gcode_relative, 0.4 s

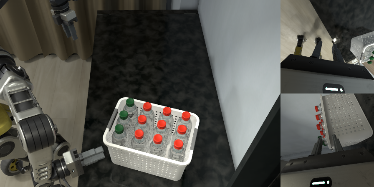R 138 -533 910, 93 -36 0, 0 0 -100, 34. L 394 -74 1018, 2 -23 -97, 2 -97 23, 34. Camera -133 -981 1869, 46 43 -78, 69 -72 1

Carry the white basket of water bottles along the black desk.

T1 G91 G1 X8.0 Y-64.7 Z0.0 A0.0 B-0.1 C2.2 S33.7
T2 G91 G1 X-9.3 Y-59.8 Z-25.0 A-16.0 B-0.9 C1.0 S33.8
